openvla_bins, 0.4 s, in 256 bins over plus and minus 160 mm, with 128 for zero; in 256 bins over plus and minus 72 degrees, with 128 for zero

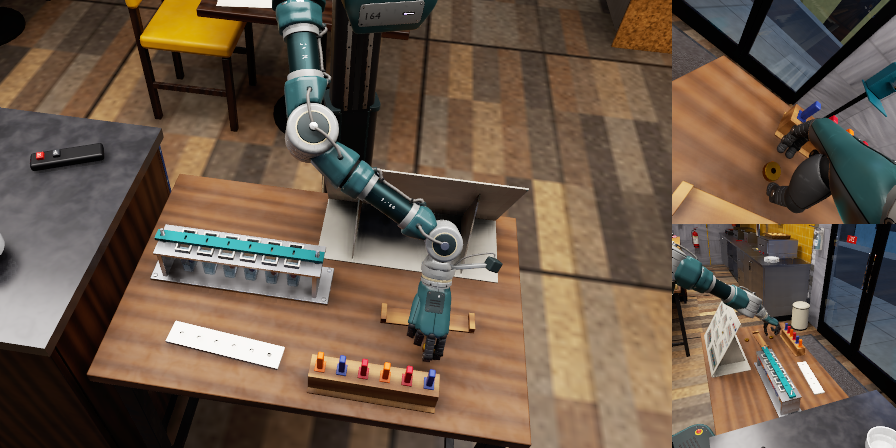R 194 238 1210, -4 65 76, -16 74 -65, 42, tips 15 19 124, 24 75 125, 6 75 125, -10 40 66, -21 39 59. Base. Camera 1099, 4 -66 -75

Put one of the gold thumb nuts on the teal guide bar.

128 135 135 128 128 128 89 128 132 128 128 124 128 128 124 128 128 128 128 128 128 128 128 128 128
